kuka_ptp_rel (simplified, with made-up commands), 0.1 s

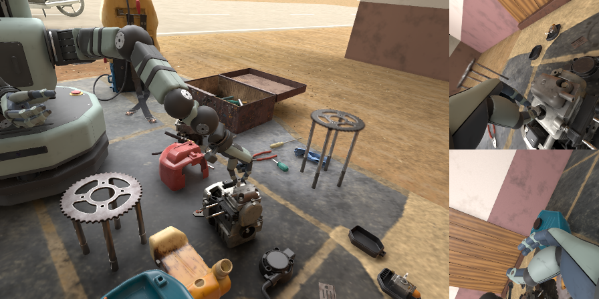R joints 61 8 89 121 -79 62 -63, 473 111 423, 48 83 29, 86 -36 -37, 34, tips 13 16 105, 19 63 105, 6 62 105, -9 34 55. L joints 108 24 11 50 47 -18 18, 604 513 191, 1 1 -100, -30 -96 -1, 0, tips 13 -31 104, 14 -50 105, 6 -37 62, -8 -34 55. Torso joints 17. Camera 1103 145 646, -73 46 -51, 50 86 6

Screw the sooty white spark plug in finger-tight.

R: PTP_REL {A1 0.00, A2 0.02, A3 0.00, A4 0.00, A5 0.04, A6 0.00, A7 0.06}
R: GRIP(33.5)
L: PTP_REL {A1 3.50, A2 3.43, A3 -2.17, A4 5.06, A5 -8.23, A6 2.94, A7 -9.13}
L: SET_ring({ring_x 0.0, ring_y 0.0, ring_z -1.3})
